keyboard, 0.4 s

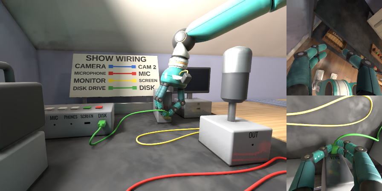R 80 109 426, -20 98 0, -95 -19 -25, 8, tips 0 -13 144, 12 12 146, -12 13 146. L -273 390 -39, -7 72 70, 73 -44 52, 40, tips 0 29 145, 12 -28 146, -12 -28 146. Base. Camera 937, 0 12 99, 100 0 0

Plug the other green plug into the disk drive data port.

R> z15 thumb 0 -36 18 index 0 32 13 middle 0 31 12 L> x1
